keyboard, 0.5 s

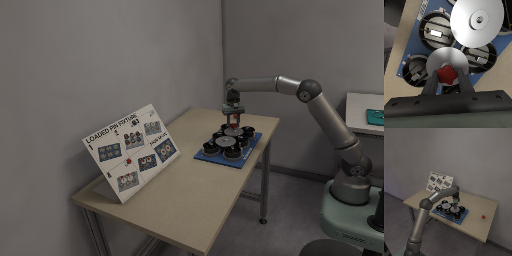R 176 601 1259, 0 100 0, -99 0 -10, 38. Base. Camera 699, -3 43 90, 100 8 0

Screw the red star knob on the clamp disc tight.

> w2 e58 x38
